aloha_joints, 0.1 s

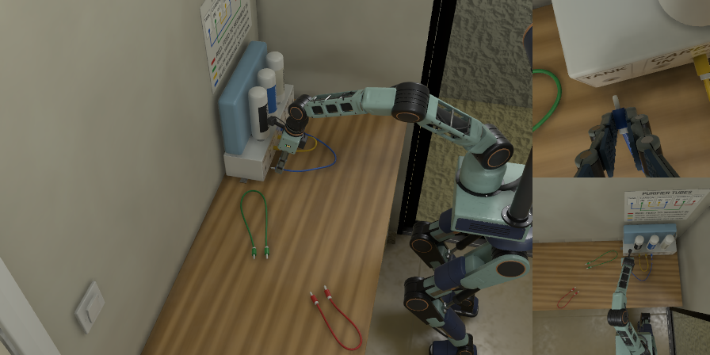R joints -32 47 -42 82 38 48 -19, 680 50 61, 29 -1 -96, -1 -100 1, 14. Torso joints 273. Base. Camera 265 1442 1472, 23 -67 -71, -96 -26 -6
[-0.552, 0.814, -0.739, 1.429, 0.668, 0.839, -0.328, 0.10, 0.273, 0.000, 0.000, 0.000]

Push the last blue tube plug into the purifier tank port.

[-0.540, 0.827, -0.727, 1.423, 0.677, 0.824, -0.335, 0.00, 0.273, 0.000, 0.000, 0.000]
